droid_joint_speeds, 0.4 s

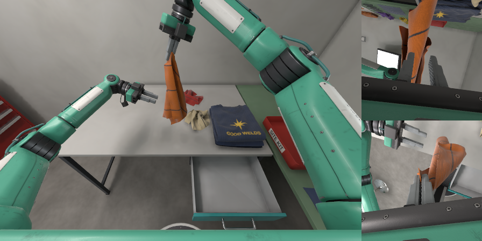R joints 100 6 -66 56 104 -104 -143, 666 47 1280, -13 35 -93, 34 -86 -38, 2. L joints 63 37 -55 72 133 -77 -76, 679 132 1076, -16 -94 -30, 99 -16 0, 27. Torso joints 676. Base. Head 0 45. Camera 138 2 1469, 70 0 -71, 0 -100 0

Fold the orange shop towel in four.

[0.00, 0.00, 0.00, 0.00, 0.00, 0.00, 0.00, 1.00, 0.04, -0.07, -0.01, -0.07, -0.02, -0.01, 0.01, 0.76, 0.000, 0.000, 0.000, 0.000, 0.00, 0.00]
